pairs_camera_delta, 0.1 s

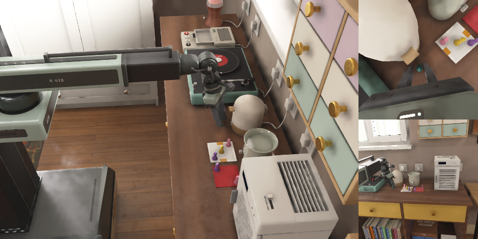R 165 2 1399, 25 78 57, -43 62 -66, 34. Camera 996, -1 -72 -69

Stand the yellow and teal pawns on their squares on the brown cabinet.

position x=+0 y=+0 z=+0 rotation rx=+0.0 ry=+0.1 rz=+0.0 grip=-34
